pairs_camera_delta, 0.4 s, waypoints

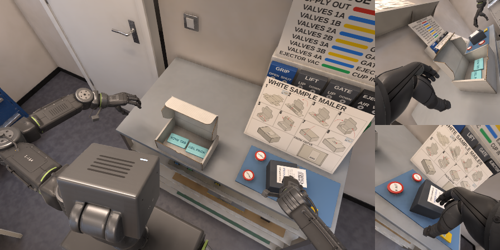R 353 246 878, 5 55 84, 48 -74 46, 65, tips 13 0 105, 18 78 106, 4 78 105, -11 78 102, -23 79 90. L -239 -66 1028, 46 39 80, -85 45 27, 58, tips 13 -4 105, 18 -75 105, 3 -75 105, -11 -75 102, -23 -76 91. Base. Camera 1838, -5 -54 -84

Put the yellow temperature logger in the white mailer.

R: position x=+19 y=+7 z=-6 rotation rx=+0.0 ry=+0.3 rz=+0.0 thumb thumb_x=+0 thumb_y=+0 thumb_z=+0 index index_x=-1 index_y=+0 index_z=+0 middle middle_x=+0 middle_y=+0 middle_z=+0 ring ring_x=+0 ring_y=-1 ring_z=+0 little little_x=+0 little_y=-1 little_z=+0 | L: position x=+0 y=+0 z=+0 rotation rx=+0.0 ry=-0.1 rz=+0.0 grip=+1 thumb thumb_x=+0 thumb_y=+1 thumb_z=+0 index index_x=+0 index_y=-1 index_z=+0 middle middle_x=+0 middle_y=+0 middle_z=+0 ring ring_x=+0 ring_y=+0 ring_z=+0 little little_x=+0 little_y=+0 little_z=+1 | base forward=+0 left=+0 turn_left=+0.0
